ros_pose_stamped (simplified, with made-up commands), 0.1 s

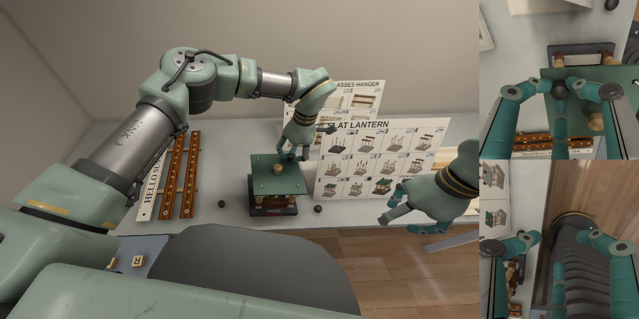R 319 -352 999, -1 0 -100, -99 13 1, 53, tips 0 -35 147, 30 17 147, -30 17 147. L 508 -109 975, 0 0 -100, -80 -60 0, 20, tips 0 18 146, 13 -11 146, -18 -7 146. Base. Head 8 50. Camera 102 7 1425, 63 9 -77, 14 -99 0
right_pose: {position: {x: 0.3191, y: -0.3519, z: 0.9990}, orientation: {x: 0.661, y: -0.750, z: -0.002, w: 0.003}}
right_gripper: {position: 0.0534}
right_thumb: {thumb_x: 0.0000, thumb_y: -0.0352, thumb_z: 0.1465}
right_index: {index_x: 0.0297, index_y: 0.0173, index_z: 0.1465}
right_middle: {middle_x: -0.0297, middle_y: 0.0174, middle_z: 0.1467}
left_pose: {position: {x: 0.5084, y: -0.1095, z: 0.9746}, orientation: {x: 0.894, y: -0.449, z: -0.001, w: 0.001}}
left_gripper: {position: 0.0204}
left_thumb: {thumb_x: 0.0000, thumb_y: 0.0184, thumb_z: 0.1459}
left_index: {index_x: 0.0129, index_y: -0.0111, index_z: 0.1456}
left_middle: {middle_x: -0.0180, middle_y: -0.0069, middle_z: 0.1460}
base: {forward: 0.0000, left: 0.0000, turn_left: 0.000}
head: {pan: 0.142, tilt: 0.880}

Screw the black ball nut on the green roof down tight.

right_pose: {position: {x: 0.3190, y: -0.3518, z: 0.9990}, orientation: {x: 0.661, y: -0.750, z: -0.003, w: 0.003}}
right_thumb: {thumb_x: 0.0000, thumb_y: -0.0355, thumb_z: 0.1462}
right_index: {index_x: 0.0297, index_y: 0.0176, index_z: 0.1466}
right_middle: {middle_x: -0.0300, middle_y: 0.0177, middle_z: 0.1468}
left_pose: {position: {x: 0.5088, y: -0.1090, z: 0.9764}, orientation: {x: 0.882, y: -0.472, z: -0.002, w: 0.000}}
left_gripper: {position: 0.0053}
left_thumb: {thumb_x: 0.0000, thumb_y: -0.0006, thumb_z: 0.1360}
left_index: {index_x: -0.0071, index_y: 0.0079, index_z: 0.1306}
left_middle: {middle_x: 0.0100, middle_y: 0.0022, middle_z: 0.1300}
